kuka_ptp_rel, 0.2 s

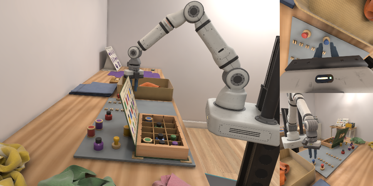R joints -2 34 99 0 47 48, 613 17 82, 0 0 -100, -72 -70 0, 24. Torso joints 452. Camera 286 1101 402, 24 -93 -29, -96 -27 7

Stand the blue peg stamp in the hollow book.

PTP_REL {A1 -0.02, A2 0.76, A3 0.47, A4 0.03, A5 -1.21, A6 0.24}
GRIP(34.1)
